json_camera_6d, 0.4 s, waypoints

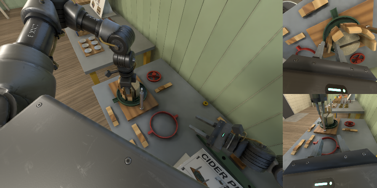R 237 126 524, -69 -38 62, 65 -70 30, 46. L -70 -27 660, 0 57 82, 10 -81 57, 34. Base. Camera 684, 0 -57 -82
{"right": {"position": [0.237, 0.126, 0.524], "rotation": [-0.318, -0.607, -0.728, 0.652, -0.698, 0.297], "gripper": 0.046}, "left": {"position": [-0.070, -0.027, 0.660], "rotation": [-0.995, -0.080, 0.053, 0.096, -0.815, 0.572], "gripper": 0.034}, "base": [0.000, 0.000, 0.000]}

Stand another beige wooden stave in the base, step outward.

{"right": {"position": [0.237, 0.126, 0.524], "rotation": [-0.318, -0.607, -0.729, 0.652, -0.698, 0.297], "gripper": 0.046}, "left": {"position": [-0.060, -0.044, 0.635], "rotation": [-0.995, -0.080, 0.055, 0.098, -0.812, 0.576], "gripper": 0.046}, "base": [0.001, 0.000, 0.000]}
